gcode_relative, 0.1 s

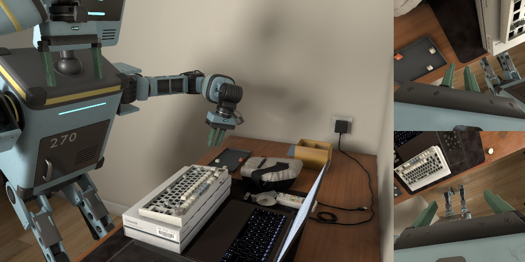R 400 -149 1216, 1 0 -100, 0 -100 0, 110. L 404 396 884, -25 -18 -95, -42 -87 27, 23. Base. Camera 1073 -561 1319, -59 75 -31, 79 61 -2

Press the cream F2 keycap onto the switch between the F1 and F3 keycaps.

T2 G91 G1 X-13.9 Y21.3 Z-11.3 A2.7 B3.0 C5.2 S23.0
